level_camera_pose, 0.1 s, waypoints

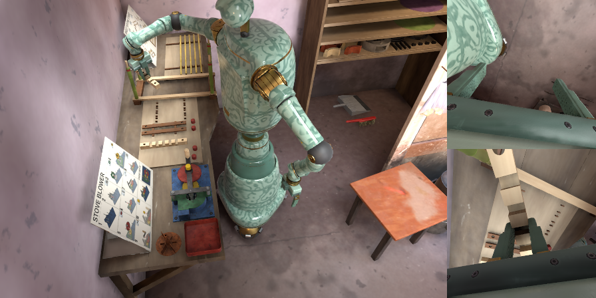R -458 991 1471, 9 99 6, 76 -10 64, 23. L 269 1384 955, -7 100 2, 32 4 -95, 110. Base. Camera 2020, -3 73 68, 100 4 0
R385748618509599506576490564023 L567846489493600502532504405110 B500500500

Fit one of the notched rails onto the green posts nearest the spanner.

R382745623509599505581490558000
